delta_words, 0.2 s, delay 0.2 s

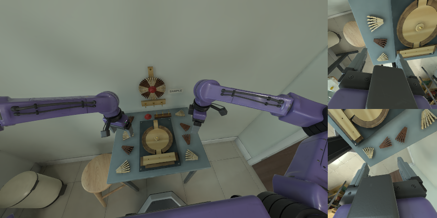R 156 457 322, 0 100 -1, 24 1 97, 84. L -211 488 294, 0 100 0, 97 0 -25, 84. Base. Camera 1461, 0 73 68, 100 0 0

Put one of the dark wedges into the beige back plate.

R left 4 down 72 away 18 tipaway 1 ccw 22 L left 15 down 105 near 14 cw 7 B500500500
